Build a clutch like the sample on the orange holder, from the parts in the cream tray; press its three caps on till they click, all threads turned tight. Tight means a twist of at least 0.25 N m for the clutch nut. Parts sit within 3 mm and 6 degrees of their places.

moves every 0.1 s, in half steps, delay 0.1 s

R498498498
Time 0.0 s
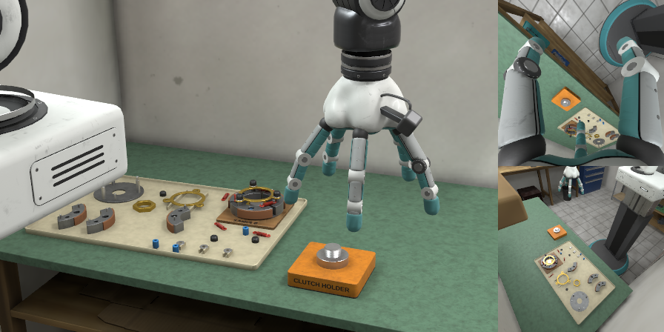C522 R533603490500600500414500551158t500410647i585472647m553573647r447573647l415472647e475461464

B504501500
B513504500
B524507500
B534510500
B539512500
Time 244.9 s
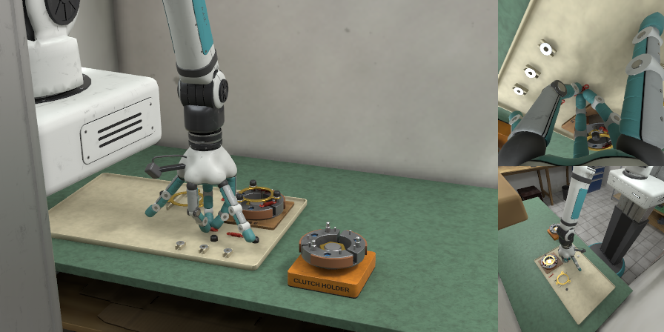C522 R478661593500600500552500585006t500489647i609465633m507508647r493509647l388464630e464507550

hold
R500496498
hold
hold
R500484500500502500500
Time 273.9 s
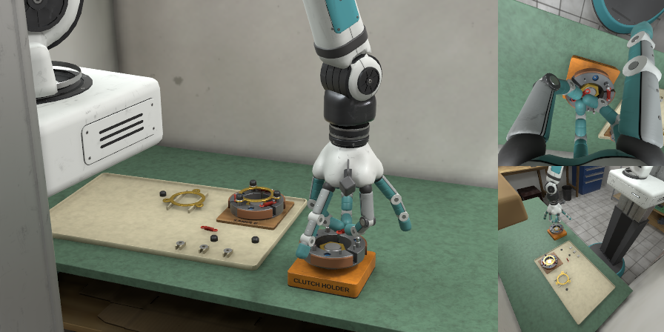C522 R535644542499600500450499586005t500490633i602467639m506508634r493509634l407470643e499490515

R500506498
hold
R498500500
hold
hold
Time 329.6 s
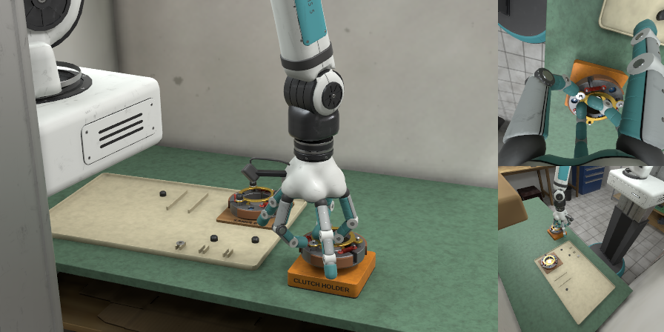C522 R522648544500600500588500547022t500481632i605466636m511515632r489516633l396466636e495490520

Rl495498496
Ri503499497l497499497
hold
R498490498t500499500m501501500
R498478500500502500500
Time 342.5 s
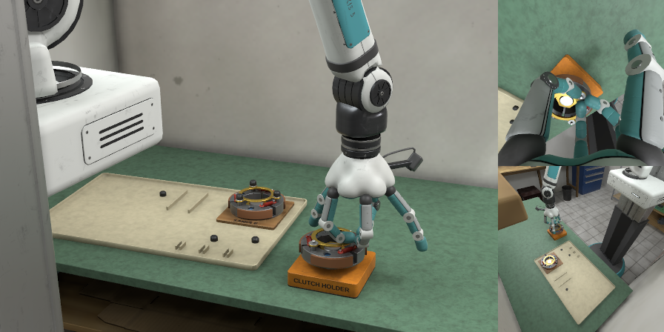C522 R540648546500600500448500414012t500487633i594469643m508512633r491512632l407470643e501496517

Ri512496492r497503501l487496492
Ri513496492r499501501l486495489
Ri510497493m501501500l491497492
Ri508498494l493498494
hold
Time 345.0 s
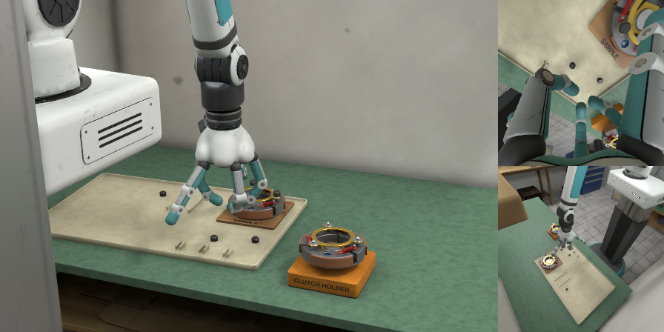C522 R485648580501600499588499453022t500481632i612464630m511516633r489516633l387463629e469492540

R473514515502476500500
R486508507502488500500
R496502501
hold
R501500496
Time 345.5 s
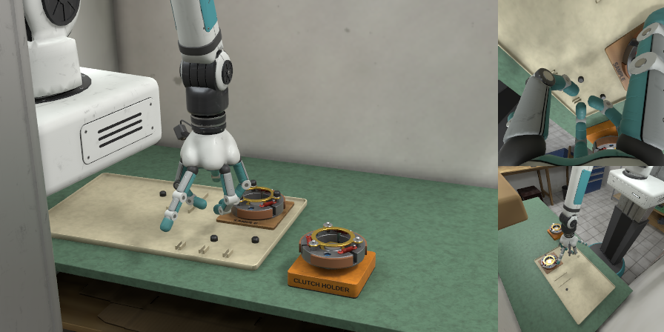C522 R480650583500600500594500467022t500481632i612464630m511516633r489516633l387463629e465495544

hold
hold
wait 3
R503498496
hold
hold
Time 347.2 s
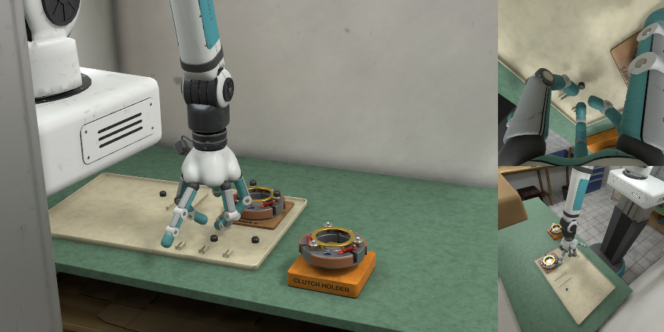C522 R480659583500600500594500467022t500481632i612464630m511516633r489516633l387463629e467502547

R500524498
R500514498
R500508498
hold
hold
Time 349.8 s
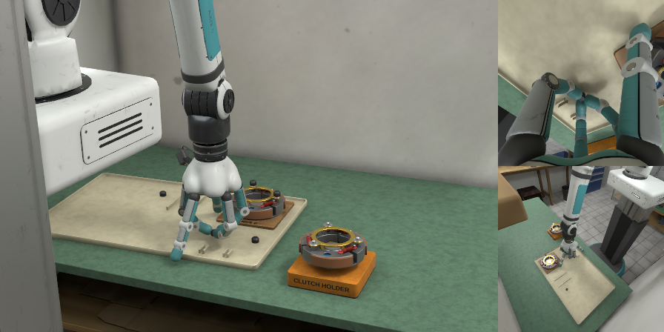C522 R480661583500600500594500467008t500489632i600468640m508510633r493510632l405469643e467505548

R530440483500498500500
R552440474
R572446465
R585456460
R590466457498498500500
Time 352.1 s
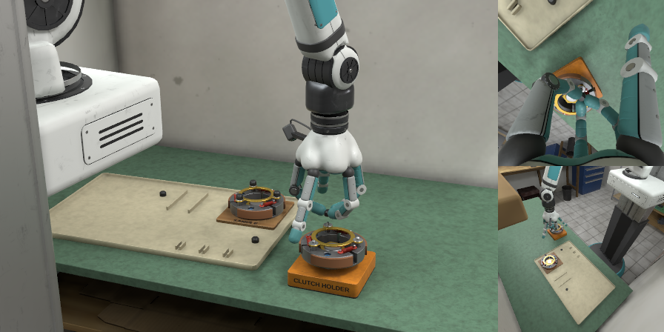C522 R529644560499600500595501470008t500489632i600468640m508510633r493510632l405469643e493493524

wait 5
R500508500
R500514500
R498514498
R498508498
R500506498
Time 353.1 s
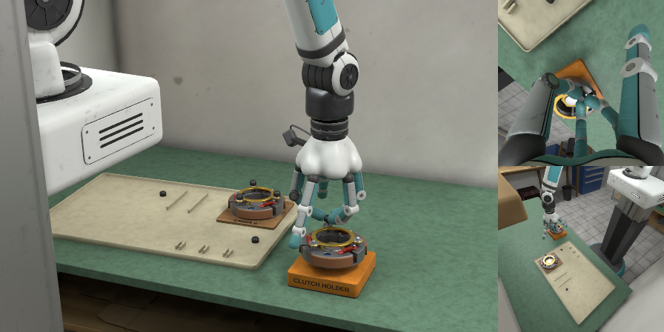C522 R529647560499600500595501470008t500489632i600468640m508510633r493510632l405469643e494495525

R500506498
hold
hold
hold
hold
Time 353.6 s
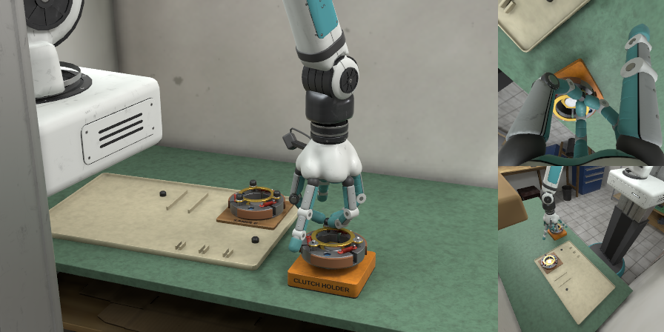C522 R529648560499600500595501470008t500489632i600468640m507511633r493510632l405469643e494496526

R500504500
R500508500
R498510498
R498512498
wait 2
R500502500
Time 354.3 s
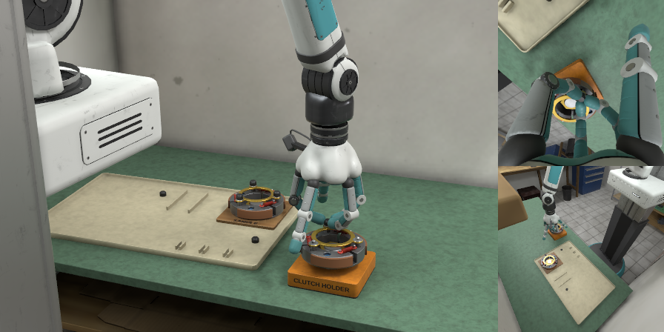C522 R529648560500600500595500470008t500489631i600468640m507511632r492510632l405469643e494496526

R500496500
R500494500
R498492500
hold
hold
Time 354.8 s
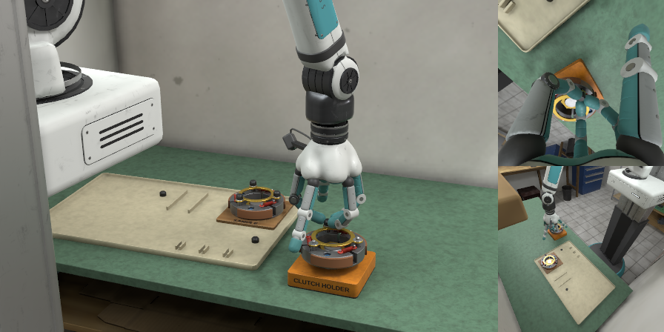C522 R529648560499600500595501470008t500489632i600468640m507511633r492510633l405469643e494496526

hold
Rt500505497m497496497r503496497l497499498
Rt500500499m500499500r500499500l499500500
Rt500499500m500501500r500501500
Rm501501500r500501500
R500498498t500498500r500501499
Rt500497500i501500499m501501500r499501499
Rt500494500i503499498m503504500r497504499l496499497
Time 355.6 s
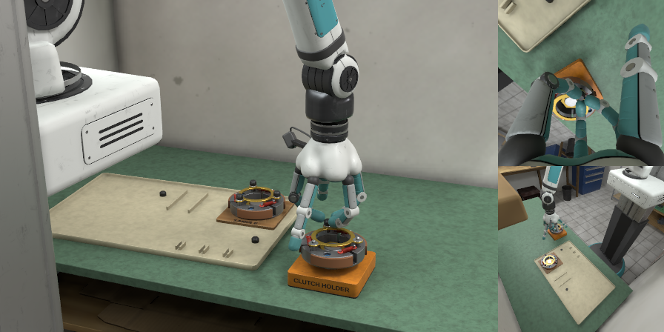C522 R529647561499600500595501470011t500488632i600468640m508512633r492512633l405469643e494495525

Ri508497494l490497493
Rt500496501i507497494l487496491
Ri505498496l488496490
Ri504499497l492497493
Ri505499496l493498494
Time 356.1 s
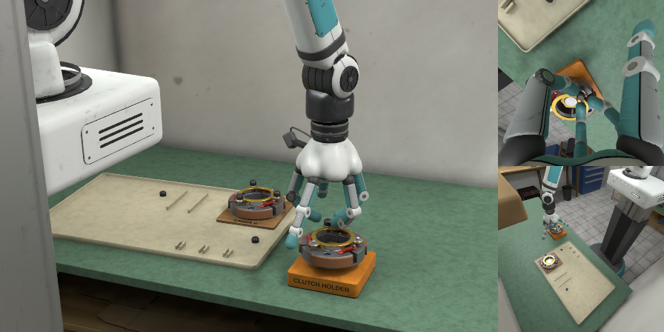C522 R529647561499600500595500470021t500482633i604466637m511515633r489516632l393465635e494495525

Rl494498494
Ri504499497l497499497
hold
R498490498i504499497l499500499
R498476498i504498496
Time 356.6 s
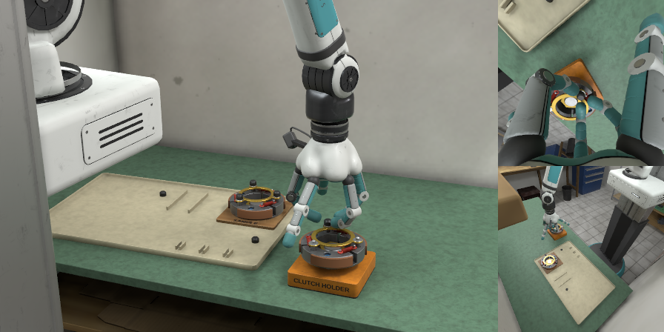C522 R529647560499600500595501470022t500481633i609465633m511516633r489516633l388464630e494495525

R493468503500490500500
R484466509500474500500i503499497
R475472515500456500500
R468480520500442500500
R461486523500434500500
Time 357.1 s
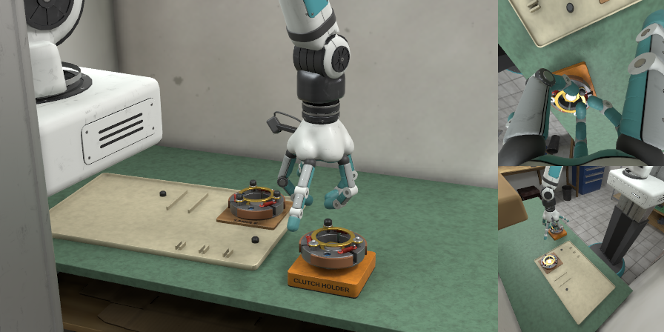C522 R525639563500600500600500495022t500481633i611464631m511516633r489516633l387464629e490490525

R459490524500428500500
R458496526500424500500
R458500526500424500500
R456504526502426500500
R456506526502426502500
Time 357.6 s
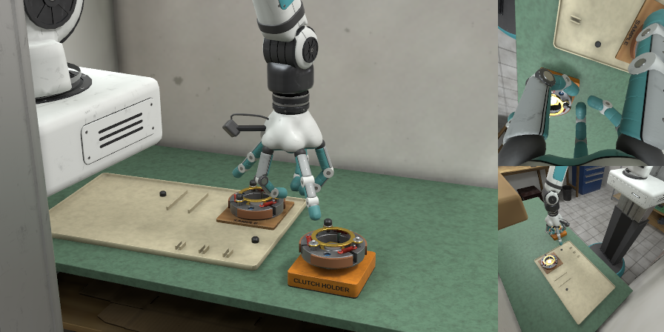C522 R513638571500600500579500561022t500481633i611464631m511516633r489516633l387464629e483488529

R458512526500424502500
R460518527500426500500
R463522523502432500500
R466526520502440500500
R473530513500454500500
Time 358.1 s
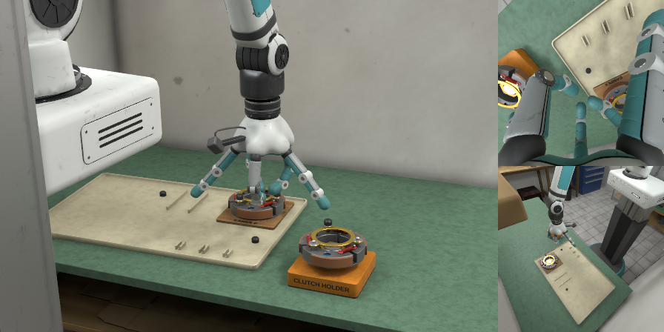C522 R502644578500600500522500598022t500481633i611464631m511516633r489516633l387464629e477491535

R484532509500470500500
R493528505502484500500
R496516499
R498504498
R501500496500500500500
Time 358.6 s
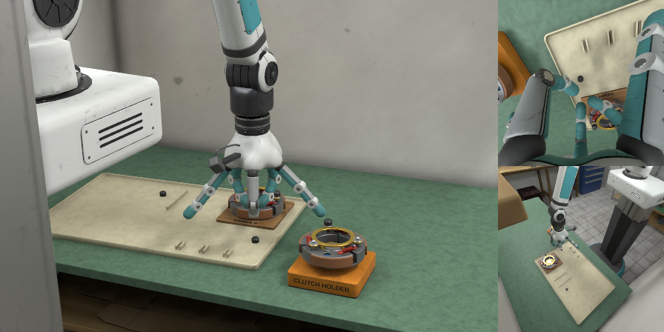C522 R498650581500600500502500600022t500481633i611464631m511516633r489516633l387464629e476497540

hold
R500498498
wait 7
R503498496
hold
hold
hold
R501524496
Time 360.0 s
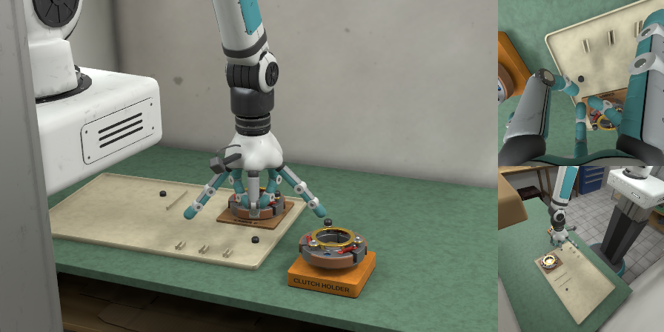C522 R499651580500600500502500600022t500481633i611464631m511516633r489516633l387464629e476497540

R503548496
R502552498
R500542498
R499532496
R500522498
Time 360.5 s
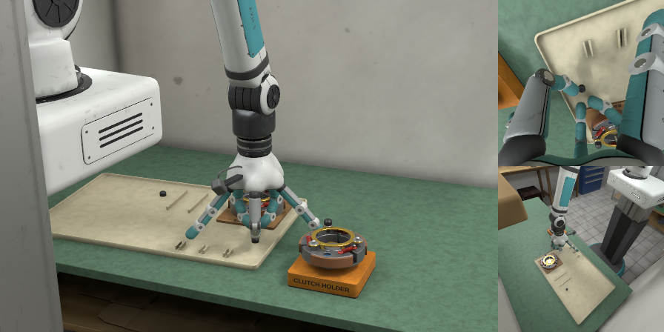C522 R499661580500600500502500600022t500481633i611464631m511516633r489516633l387464629e478506543

R500514498
R501510496
hold
hold
hold
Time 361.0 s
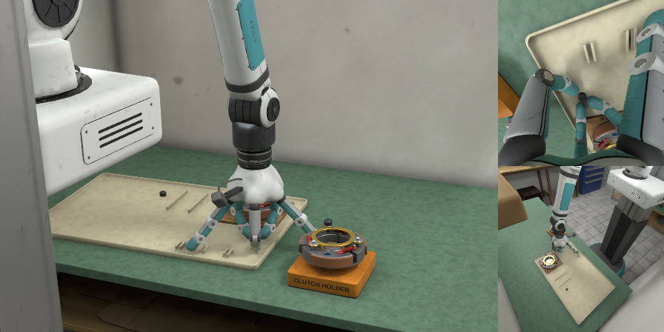C522 R499665580500600500502500600022t500481633i611464631m511515633r489516633l387464629e479509544

Rt500504500i502499498m498497500r502497500
Rt500505500m497495500r503496500
Rt500505500r503496500
Rt500505500m497495500r503496500
Rt500505500m497495500r503496500
Rt500500499m500499499r503496500
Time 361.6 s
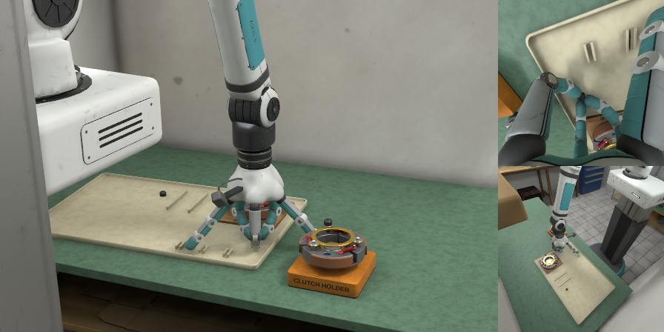C522 R499665580500600500502500600011t500487633i613463629m508511634r492511633l387464629e479509544

Rt500503497m498497497r501499498
Rt500507494i498501502m496495494r503496495l504501504
Rt500511492i494502505m494492493r504494493l506502505
Rt500508495i493502506m496493495r503495496
Ri494502505l506502505
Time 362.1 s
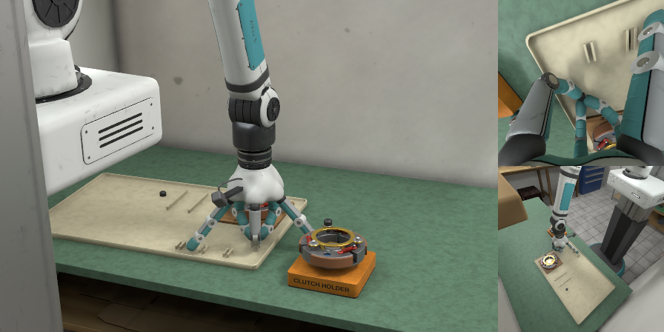C522 R499665580500600500502500600008t500489632i609465632m507510633r493510632l391465633e479509544

Ri494502505l506502505
Ri494502505l506502505
Ri494502505l506502504
Ri494502505l507502504
R500496498t500508494m495492494r505494495l507502504
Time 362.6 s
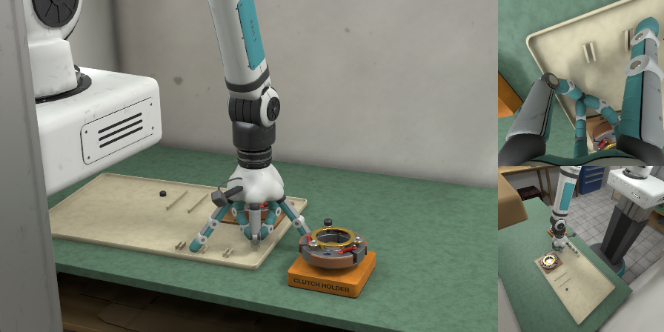C522 R499665580500600500502500600008t500489633i605466636m507510633r493510632l399467639e479509544

R500488500t500509493m494491493r505494494l507502504
R500476500t500510492r505493494l507502504
R500460498l506502503
R502446492m494491492l505501503
R506432491t500507495i499500501m496493495r504496496l504501502
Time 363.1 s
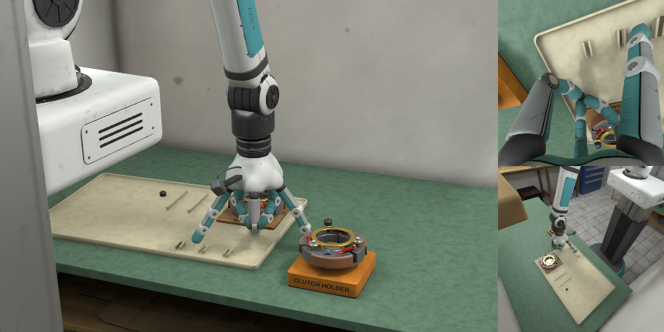C522 R499659580500600500502500600008t500489633i600468640m507510633r493510632l408470644e478505543

R515424476
R527424456t500507494m496493494
R539434436
R548450424500502500500t500508493m495492493r505495495
R551468416t500509493m494491493r505494495
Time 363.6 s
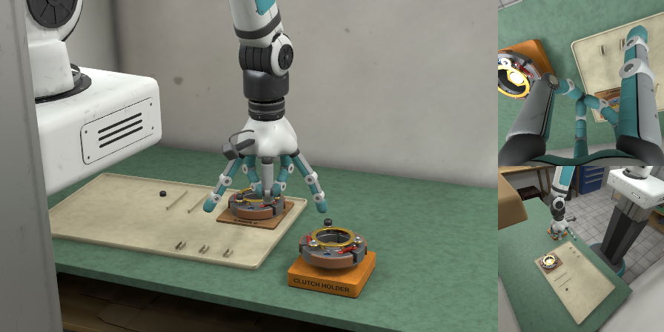C522 R506640569500600501502499600008t500489633i598468641m507510633r493510632l411471645e479488532

R554484413m494491492r505493494
R553498417
R545512425498502500500
R534522441
R522528460t500508494m495492493r505495495
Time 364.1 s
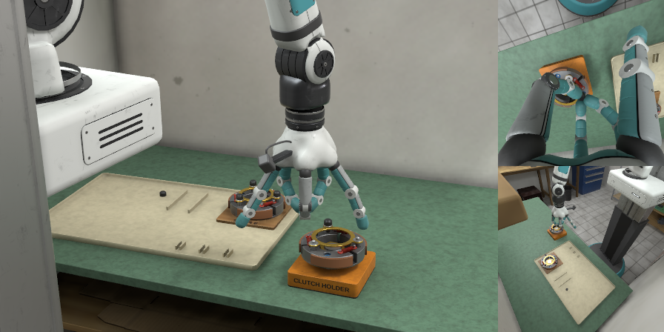C522 R520639548500600500503500600008t500489633i598468641m507510633r493510632l411471645e489483520

R512524478t500507495m496493494r504496496
R506514491
R501506496500500500500
hold
hold
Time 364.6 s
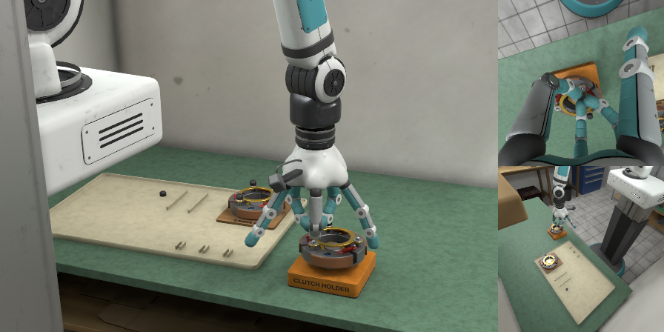C522 R522644544500600500503500600008t500489633i598468641m507510633r493510632l411471645e493487518

hold
hold
R498500500
hold
R498498500
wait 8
R500506498
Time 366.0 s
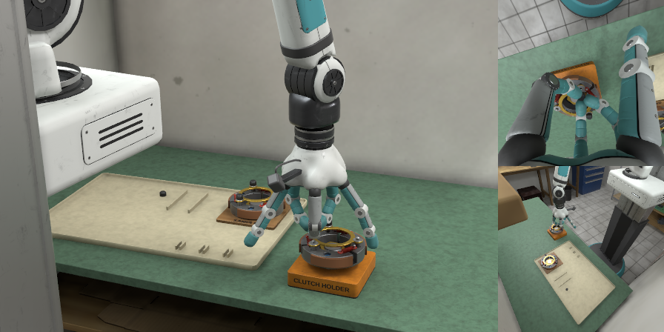C522 R522644544500600500503500600008t500489633i598468641m507510633r493510632l411471645e493487519

R501514496
R501514496
R498510498
R498508500
R498506500
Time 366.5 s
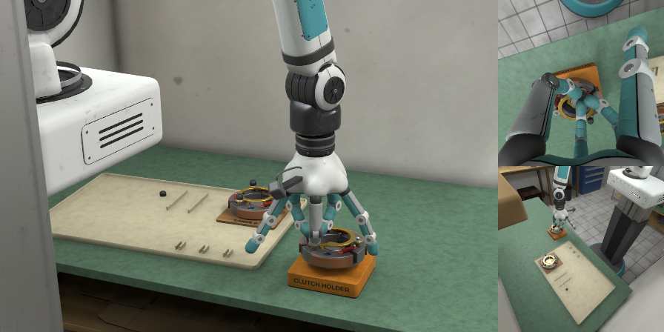C522 R522647544500600500503500600008t500489633i598468641m507510633r493510632l411471645e495489519

hold
Rm495492494
Rt500508494m495491493r505495495
hold
Rt500509492m494490491r505494494
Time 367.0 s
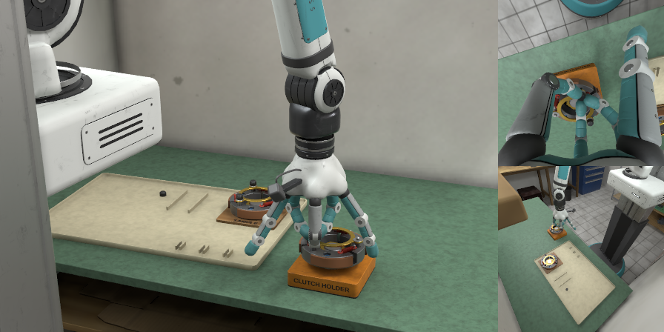C522 R522647544500600500503500600008t500489633i598468641m507510633r493510632l411471645e495490520

R498504498
R498508498t500509493
R498510498m494491492
R498512498
hold
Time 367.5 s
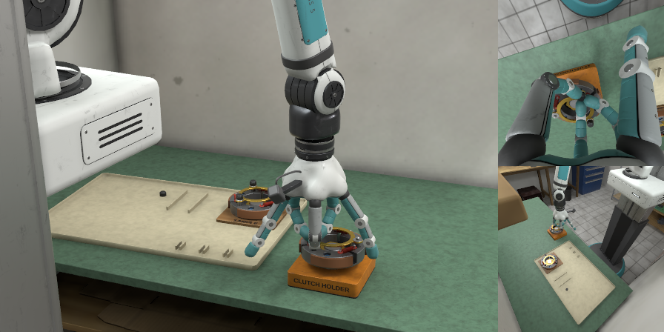C522 R522648544500600500503500600008t500488632i598468641m507510632r493510631l411471645e495490520

hold
hold
R500502498
R501496496
R498494498
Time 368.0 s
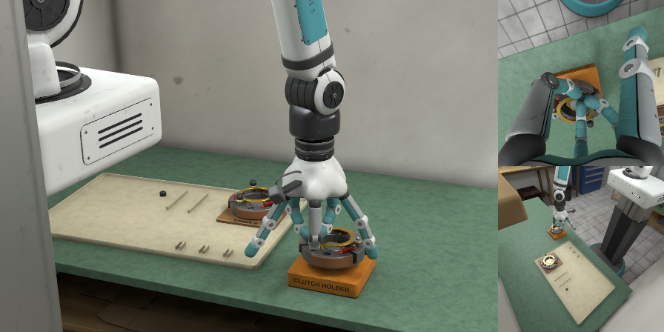C522 R522648544500600500503500600008t500488632i598468641m507510632r493510631l411471645e495490520

R498492498
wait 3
Rt500505496m497495496r503497497
Rt500500499i501500500m500499500r500499500
Rt500499500m500501500r500501500
Rt500499500m501501500r499501500
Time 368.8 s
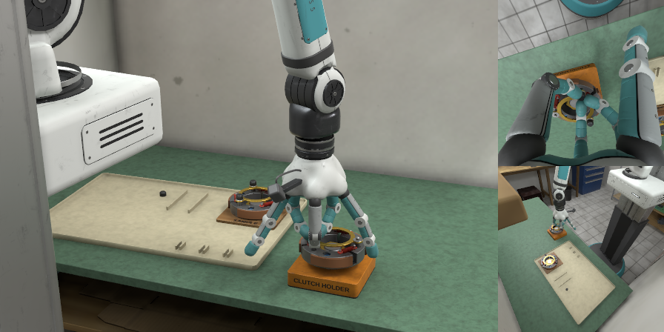C522 R522648544500600500503500600008t500489633i598468641m507510633r493510632l411471645e495490520

R500498498t500499500
Rt500498500i499500501m501501499r499502500
Rt500495500i500500501m503504500r497504500l498499499
Rt500494500i507498495m503504500l488496493
Ri510497492m502503500l482494489
Ri508497494l482494488
